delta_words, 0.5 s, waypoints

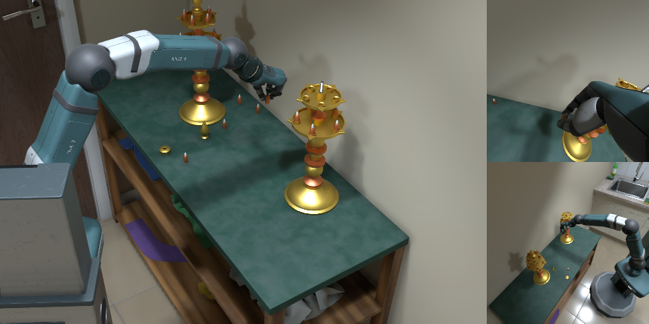R 65 985 1434, -7 95 30, 97 0 23, 0, tips 15 37 124, 16 59 125, 7 45 63. Base. Camera 1253, 0 65 76, 100 0 0

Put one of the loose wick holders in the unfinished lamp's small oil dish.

R right 107 up 116 near 44 cw 8 close 1t501516494i502485494m500499501 B500500500
